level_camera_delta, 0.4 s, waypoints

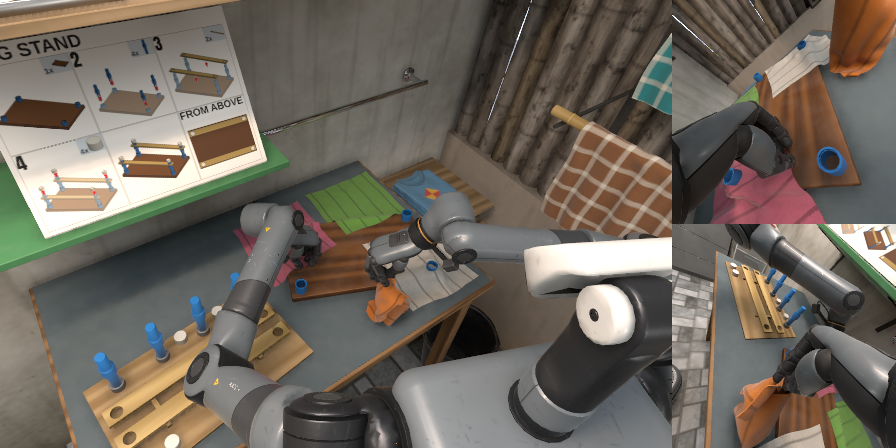R 150 755 581, 0 100 0, -100 0 6, 0, tips 6 40 123, 23 39 121, 6 55 129, -12 44 120. L -22 879 724, 0 100 1, -83 0 -55, 10, tips 17 -33 124, 25 -60 124, 6 -60 124, -14 -60 121. Base. Camera 1730, 5 71 70, 100 -7 0

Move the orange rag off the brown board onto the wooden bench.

R436603445500493500500t514531486i500492496m500482491r501499500 L500500500500500500501t500500500i500501501m500500500r500500500 B500500500
